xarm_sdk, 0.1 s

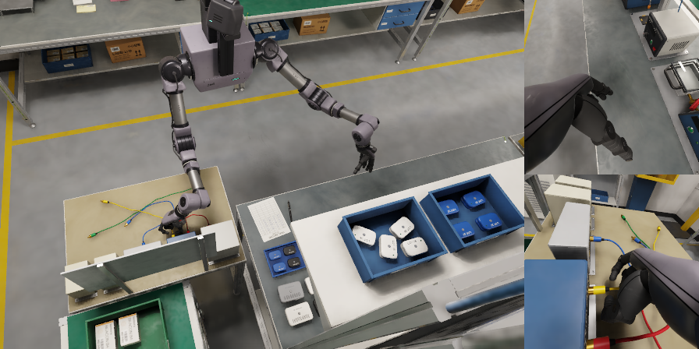R 566 -424 44, 39 -6 -92, -49 -86 -15, 16, tips 15 24 108, 23 68 110, 5 43 74, -11 40 66, -27 38 59. L 645 511 225, 43 -35 -83, 9 -90 43, 96, tips 15 12 123, 26 -106 124, 5 -106 125, -16 -106 122, -40 -102 103. Base. Camera 1203 -380 1561, -45 27 -85, 38 92 9
right.set_servo_cartesian([565.8, -424.2, 44.1, -170.8, -21.2, -33.3])
right.set_gripper_position(144)
right.move_thumb(15.4, 24.4, 108.4)
right.move_index(22.8, 67.8, 109.6)
right.move_middle(5.0, 43.4, 73.8)
right.move_ring(-11.3, 40.0, 66.0)
right.move_little(-27.1, 37.8, 59.1)
left.set_servo_cartesian([644.6, 510.7, 225.4, 153.0, -20.8, 16.1])
left.set_gripper_position(850)
left.move_thumb(15.0, 12.1, 123.1)
left.move_index(25.9, -105.5, 124.4)
left.move_middle(5.0, -106.3, 125.3)
left.move_ring(-16.1, -106.3, 121.7)
left.move_little(-39.7, -102.1, 103.2)
base.move(0.0, 0.0, 0.0)

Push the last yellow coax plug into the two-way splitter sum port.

right.set_servo_cartesian([558.6, -425.2, 65.8, -170.8, -21.3, -35.6])
right.set_gripper_position(147)
right.move_thumb(15.4, 24.5, 108.4)
right.move_index(22.7, 68.3, 109.5)
right.move_middle(5.0, 44.0, 73.4)
right.move_ring(-11.5, 40.2, 66.0)
right.move_little(-26.7, 37.8, 59.2)
left.set_servo_cartesian([644.3, 510.8, 225.4, 153.0, -20.8, 16.1])
left.move_thumb(15.0, 11.9, 123.1)
left.move_index(25.9, -105.4, 124.4)
left.move_middle(5.0, -106.2, 125.3)
left.move_ring(-16.1, -106.4, 121.6)
left.move_little(-39.7, -102.0, 103.2)
